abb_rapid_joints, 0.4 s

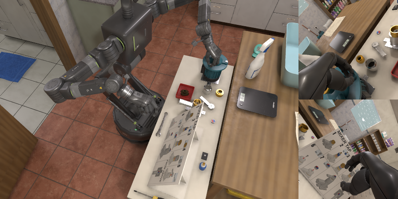R joints 110 106 -92 136 69 -51 9, 385 -391 1073, 43 -20 -88, 85 41 32, 35, tips 15 22 125, 24 72 126, 6 72 125, -10 40 66, -21 39 60. L joints 110 47 -110 116 64 -60 66, 486 151 973, -1 1 -100, -97 22 1, 5, tips 16 -36 124, 24 -57 126, 6 -56 125, -10 -42 59, -22 -40 53. Torso joints 284. Base. Camera 708 -831 1976, -33 46 -82, 85 53 -4
T_ROB_R: MoveAbsJ [110.2,105.7,-91.7,136.1,69.2,-50.9,9.1], vmax, fine, tool0;
T_ROB_R: g_MoveTo 35.4;
T_ROB_R: Set_thumb [15.0,21.6,124.6];
T_ROB_R: Set_index [23.6,72.1,125.8];
T_ROB_R: Set_middle [6.3,71.9,125.1];
T_ROB_R: Set_ring [-9.8,40.1,66.2];
T_ROB_R: Set_little [-21.1,38.7,59.7];
T_ROB_L: MoveAbsJ [109.9,47.4,-109.9,116.3,63.6,-59.7,65.7], vmax, fine, tool0;
T_ROB_L: g_MoveTo 5.0;
T_ROB_L: Set_thumb [16.1,-36.1,124.2];
T_ROB_L: Set_index [24.3,-56.6,125.8];
T_ROB_L: Set_middle [5.9,-55.8,124.9];
T_ROB_L: Set_ring [-10.1,-42.3,58.7];
T_ROB_L: Set_little [-21.9,-40.5,53.5];
Set_torso [284.3];
Set_base [0.0,0.0,0.0];

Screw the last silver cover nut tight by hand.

T_ROB_R: MoveAbsJ [109.6,105.7,-90.9,136.0,69.5,-51.0,9.1], vmax, fine, tool0;
T_ROB_R: g_MoveTo 35.6;
T_ROB_R: Set_thumb [15.2,21.2,124.5];
T_ROB_R: Set_index [23.6,72.1,125.7];
T_ROB_R: Set_middle [6.2,71.2,125.0];
T_ROB_R: Set_ring [-9.8,40.2,66.2];
T_ROB_R: Set_little [-20.8,38.6,59.8];
T_ROB_L: MoveAbsJ [107.5,51.9,-108.0,106.4,96.2,-44.3,0.9], vmax, fine, tool0;
T_ROB_L: g_MoveTo 0.0;
T_ROB_L: Set_thumb [15.6,-42.5,122.4];
T_ROB_L: Set_index [23.0,-51.5,124.1];
T_ROB_L: Set_middle [6.6,-54.9,124.1];
T_ROB_L: Set_ring [-10.2,-41.5,59.3];
T_ROB_L: Set_little [-21.2,-40.4,54.3];
Set_torso [282.9];
